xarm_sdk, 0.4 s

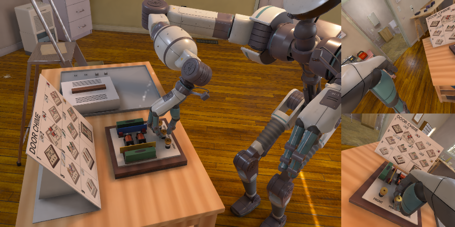R 644 -181 64, -1 1 -100, 91 -41 -1, 13, tips 21 41 153, 34 74 155, 8 74 154. L 616 291 293, 0 0 -100, -100 -9 0, 119, tips 22 14 152, 30 -130 154, 6 -130 154. Base. Camera 1180 470 732, -54 -62 -57, -78 63 5
right.set_servo_cartesian([644.4, -181.2, 63.8, -179.5, -0.3, 65.9])
right.set_gripper_position(92)
right.move_thumb(21.1, 40.9, 152.6)
right.move_index(33.7, 74.3, 154.6)
right.move_middle(8.3, 73.9, 154.2)
left.set_servo_cartesian([616.4, 290.6, 292.6, -180.0, 0.0, -84.9])
left.set_gripper_position(850)
left.move_thumb(21.5, 13.6, 151.9)
left.move_index(29.9, -129.6, 153.6)
left.move_middle(5.8, -130.2, 154.5)
base.move(0.0, 0.0, 0.0)

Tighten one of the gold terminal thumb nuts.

right.set_servo_cartesian([646.1, -179.2, 63.8, -180.4, 0.8, 19.4])
right.set_gripper_position(0)
right.move_thumb(24.8, 54.6, 148.5)
right.move_index(32.0, 66.9, 152.1)
right.move_middle(8.3, 68.1, 151.4)
left.set_servo_cartesian([617.2, 291.1, 294.3, -179.8, -0.1, -84.9])
base.move(0.1, 0.1, 0.0)
